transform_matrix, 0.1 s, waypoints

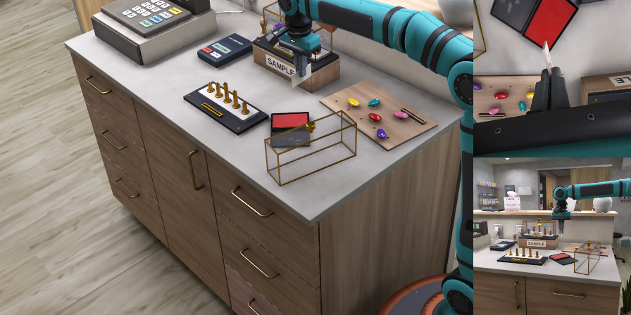R 609 293 1013, 0 0 -100, 84 54 0, 1. Base. Camera -875 661 1971, 77 -8 -63, -19 -98 -10
matrix: -0.539 0.842 -0.003 0.609 0.842 0.539 -0.004 0.293 -0.002 -0.005 -1.000 1.013; gripper: 0.001
base: 0.000 0.000 0.000

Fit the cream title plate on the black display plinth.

matrix: -0.904 0.428 0.003 0.643 0.428 0.904 0.003 0.382 -0.001 0.004 -1.000 1.013; gripper: 0.000
base: 0.000 0.000 -0.001
